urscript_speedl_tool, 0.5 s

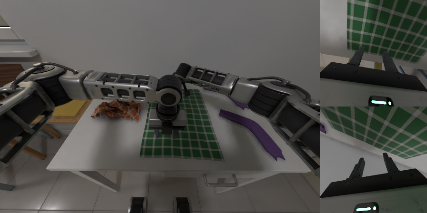R 105 366 564, 3 72 69, -83 41 -39, 54. L 22 366 213, 0 100 0, 100 0 -4, 54. Base. Head 0 45. Camera 593, 0 71 71, 100 0 0

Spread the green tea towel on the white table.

speedl(in_tool([-0.036, 0.005, 0.105, 0.11, -0.32, 1.16]), a=5) # right
rq_move(144) # right
speedl(in_tool([-0.075, 0.097, 0.044, 0.00, 0.00, 0.01]), a=5) # left
rq_move(144) # left
set_base([0.000, 0.000, 0.000])
set_head([0.00, 0.00])
